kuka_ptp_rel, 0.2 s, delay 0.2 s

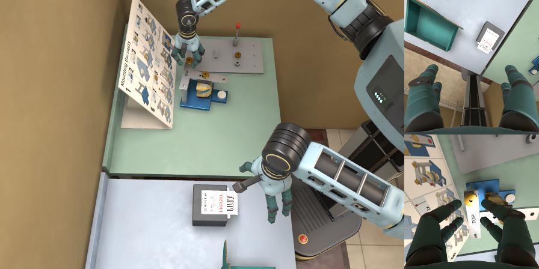R joints -51 122 3 72 -47 52 24, 441 -564 159, 0 0 -100, -76 66 0, 33, tips 18 -25 131, 19 25 131, -19 24 131, -19 -24 131. L joints 109 13 -94 70 -73 97 -33, 520 32 385, 0 0 -100, 0 -100 0, 112, tips 19 66 131, 19 -66 131, -19 -66 131, -19 66 131. Torso joints 851. Camera 774 197 1139, -22 -42 -88, -90 43 2

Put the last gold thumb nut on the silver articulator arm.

R: PTP_REL {A1 9.65, A2 4.55, A3 -7.27, A4 2.18, A5 4.28, A6 4.00, A7 19.03}
R: GRIP(33.2)
L: PTP_REL {A1 -0.01, A2 -0.10, A3 -0.01, A4 -0.14, A5 -0.01, A6 0.02, A7 -0.05}
